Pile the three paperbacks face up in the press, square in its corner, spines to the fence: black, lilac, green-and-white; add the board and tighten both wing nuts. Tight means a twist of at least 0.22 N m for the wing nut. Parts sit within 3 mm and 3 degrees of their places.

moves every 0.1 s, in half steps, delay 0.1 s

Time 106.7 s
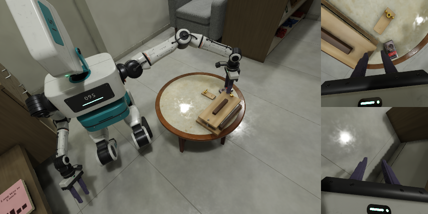C551 R348765299524582448485450415050e310700405 L584714446500600500501500600044e513622460

L556500495502500498500
L537504477500500500500
L517506458
L504502451
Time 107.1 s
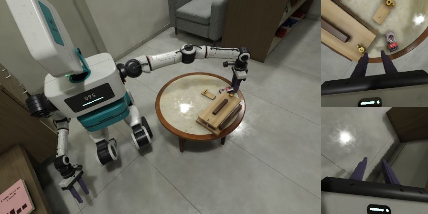C551 R348765299524582448485450415050e311700405 L593714444499600499501501600044e519638449

L490502457502500498500
L470500470
L444498487
L432500503
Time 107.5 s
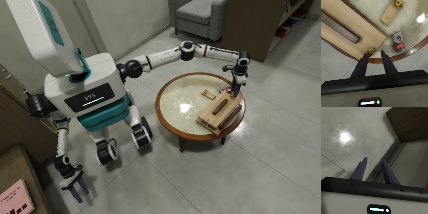C551 R348765299524582448485450415050e311700405 L589715436501600501501499600044e518635452

L446500521e476436535
L472500536498500502500
L494500545
L516500546
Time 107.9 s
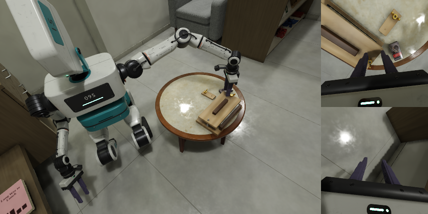C551 R348765299524582448485450415050e311699405 L580715441500600500501500600044e513620460

L546498532
L564498514
L562500496502500498500
L542504481502498498500
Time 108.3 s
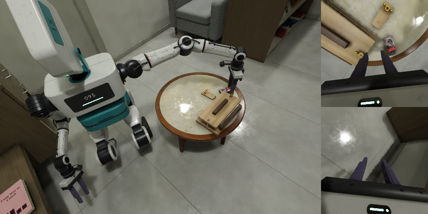C551 R348765299524582448485450415050e311699405 L590714447499600500501500600044e516630455

L519504457
L505502447
L486500455
L466500468
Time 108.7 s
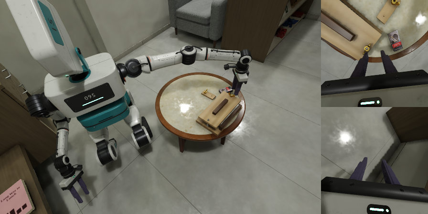C551 R348765299524582448485450415050e311699405 L593715439500600500500500600044e519639447

L442498487
L432500507
L449500529498500502500
L477500543
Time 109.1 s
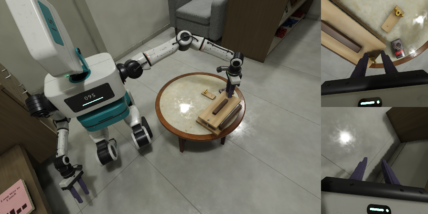C551 R348765299524582448485450415050e311699405 L582715438501600501500499600044e515623457

L500500546
L519500542
L545500524
L566498508500502500500
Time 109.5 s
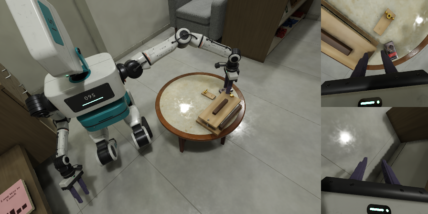C551 R348765299524582448485450415050e311699405 L583715446500600500500500600044e513621459

L560500494
L542504484
L520504465502498500500
L505502447
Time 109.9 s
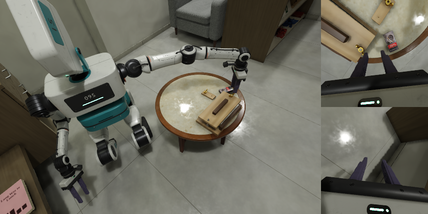C551 R348765299524582448485450415050e311699405 L594715445499600499501501600043e519639448

L490498451502500498500
L467500462
L445500483
L434500500e474406548
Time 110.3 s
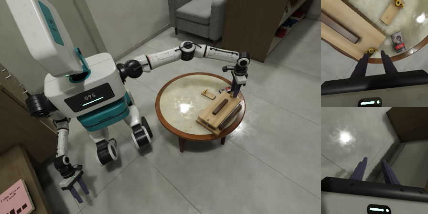C551 R348765299524582448485450415050e311699405 L589715436500600501500499600044e518635451

L445500523
L469500544
L490500548
L501498536
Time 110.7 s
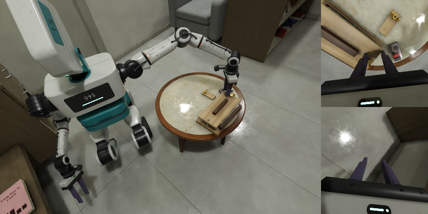C551 R348765299524582448485450415050e311699405 L580716442500600500500500600044e513619459

L505490520
L501478506
L498478498
L498488498
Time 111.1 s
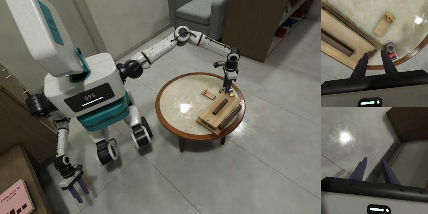C551 R348765299524582448485450415050e311699405 L580713445500600500500500600044e512618460

hold
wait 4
L502500500
hold
hold
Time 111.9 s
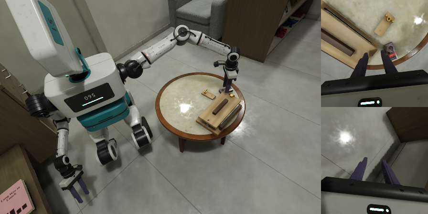C551 R348765299524582448485450415050e311699405 L580712445500600500500500600044e512617461

hold
L493486505500500500488
L484478514
L467496526502490498500
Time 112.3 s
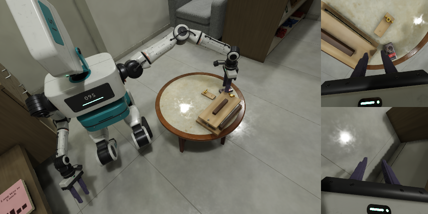C551 R348765299524582448485450415050e311699405 L579710446500600500500500600044e511616461

L452526538502474500500
L443536544500454500500
L439536542500438498500
L437534540500432500500
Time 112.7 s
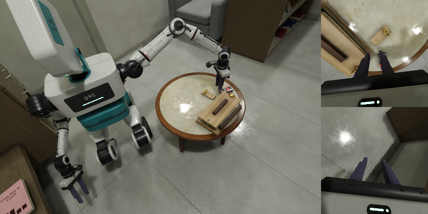C551 R348765299524582448485450415050e311699405 L569715454501600501475499597032e506608465

L437534540498432500500
L442532536498442500500
L449528531498458502500
L464528521498476502500
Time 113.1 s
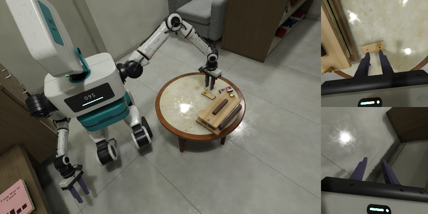C551 R348765299524582448485450415050e311699405 L555722462501600501434500576032e502602467

L479526511
L491518505
hold
hold
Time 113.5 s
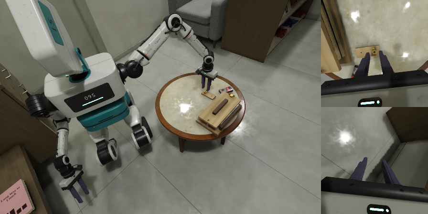C551 R348765299524582448485450415050e311699405 L551727465500600500429500571032e501603468

hold
L500512500
L500524498
L500530498500502500500
L500530500
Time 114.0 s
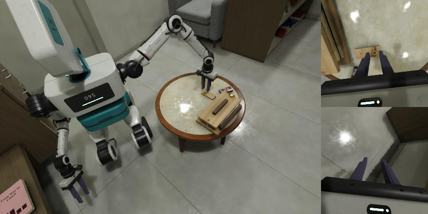C551 R348765299524582448485450415050e311699405 L551729464500600500430500571032e503605468

L500528502
L500524500
L500514500
hold
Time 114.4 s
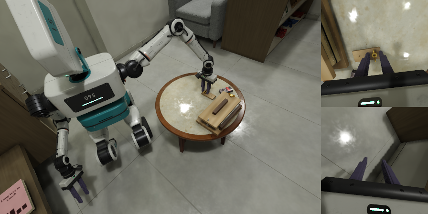C551 R348765299524582448485450415050e311699405 L551735465500600500430500572032e505609467

hold
L500500500500500500468
hold
hold
hold
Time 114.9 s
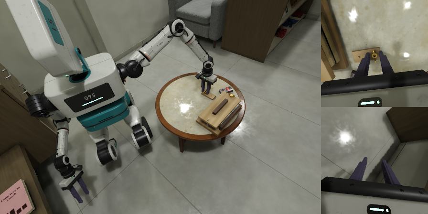C551 R348765299524582448485450415050e311699405 L551736465500600500430500572030e505609467

hold
hold
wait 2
L501476496
L500454486500498500500e489464493
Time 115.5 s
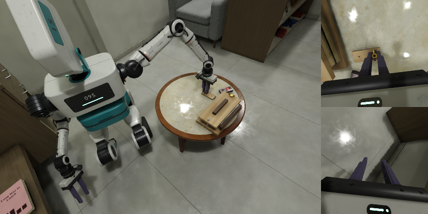C551 R348765299524582448485450415050e311699405 L551736464500600500430500572017e505609467

L499444458500490500500
L499450426500478502500
L498452407500466502500
L496456404500456500500
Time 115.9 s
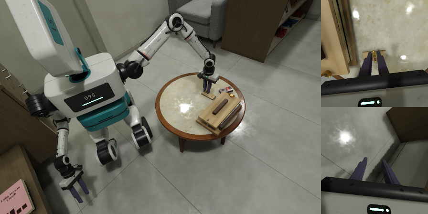C551 R348765299524582448485450415050e311699405 L551724453500600501422499563017e503601464

L493460402500450500500
L493462398498450500500
L489468397498450500500e505468441
L487472397498450500500
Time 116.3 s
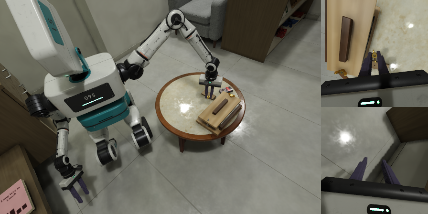C551 R348765299524582448485450415050e311699405 L550715431500600501405499531017e505592453

L483480395498450500500e507478443
L481484396498452498500e506486451
L479490400498460498500e505488445
L476494406498470500500
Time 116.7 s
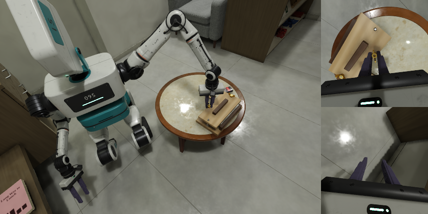C551 R348765299524582448485450415050e311699405 L546711409500600501400500496017e506587439

L483504430498484500500
L488512457
L495510480
hold
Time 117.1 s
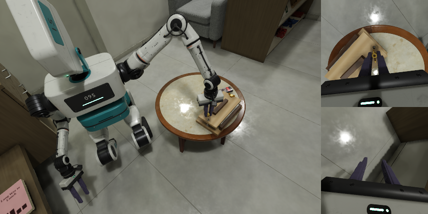C551 R348765299524582448485450415050e311699405 L542712396500600500401500486017e507587429

hold
hold
hold
L501502492500482500500
L504506483500466500500
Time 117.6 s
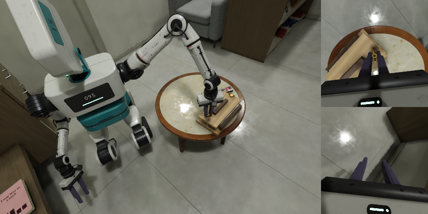C551 R348765299524582448485450415050e311699405 L542713395500600500401500486017e508587429

L503508479500460500500
L504508481500464500500
L503510490500478500500
L502512498500492500500
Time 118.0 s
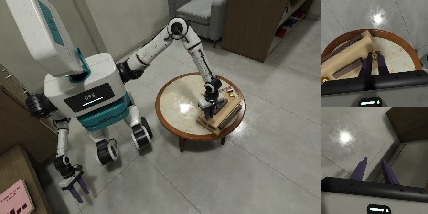C551 R348765299524582448485450415050e311699405 L543714391500600500408500460017e508588423

L500516500
L500518500
L500512500
hold
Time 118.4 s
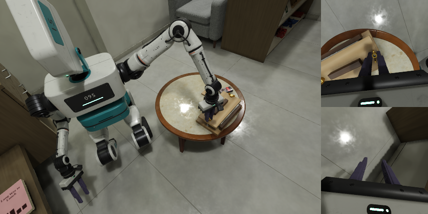C551 R348765299524582448485450415050e311699405 L543717391500600500410500457017e510590421

hold
L500506500500546500500
L500506500500594500500e510516533
L500506500500612500500
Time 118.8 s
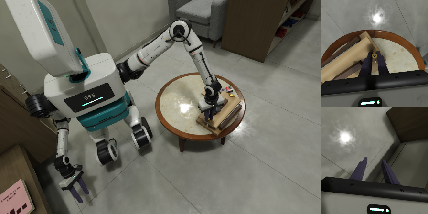C551 R348765299524582448485450415050e311699405 L543717391500600500402500478017e510590423

L502506500500612500500
L502506500500612500500
L502506500498614500500e512530543
L502506500498614500500
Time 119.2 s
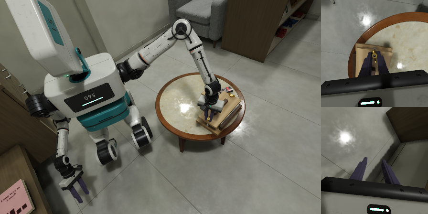C551 R348765299524582448485450415050e311699405 L543717391500600500418500558017e512595432

L502506500500614500500
L502506500500614500500e510534531
L502506500500614500500
L502506500500614500500e506528528
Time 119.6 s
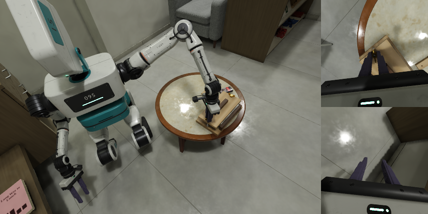C551 R348765299524582448485450415050e311699405 L543717391500600500488500599017e514601440

L502506498500606500500
L502506498500566500500
L502506498498524500500
L502506498498506500500
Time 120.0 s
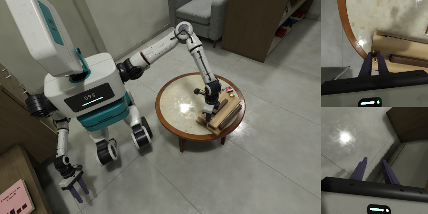C551 R348765299524582448485450415050e311699405 L543717391500600500547500588017e515606445

hold
hold
L502506498500500500527
hold
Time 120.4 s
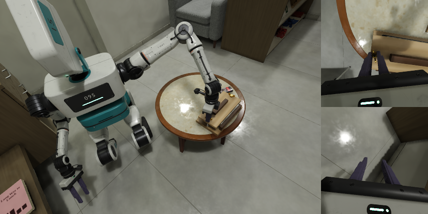C551 R348765299524582448485450415050e311699405 L543717391500600500547500588017e515606445

hold
hold
hold
hold
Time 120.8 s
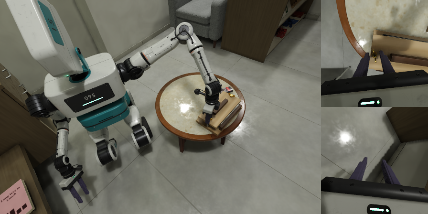C551 R348765299524582448485450415050e311699405 L543718391500600500547500588044e515606445

L500496500
L500484500
L502474498
L511482489e499494494
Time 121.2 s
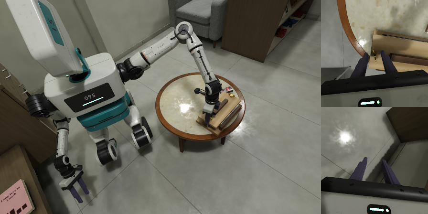C551 R348765299524582448485450415050e311699405 L543716391500600500547500588044e515606445

L521494477
L520500469
L509502463
L492502457
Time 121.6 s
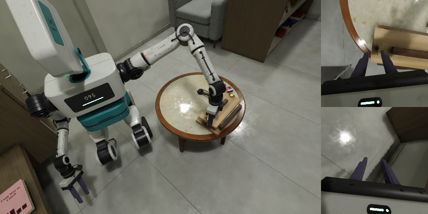C551 R348765299524582448485450415050e311699405 L546714386499600500548500588044e516607442

L474500457
L457500475
L446500501e489476509
L447500525
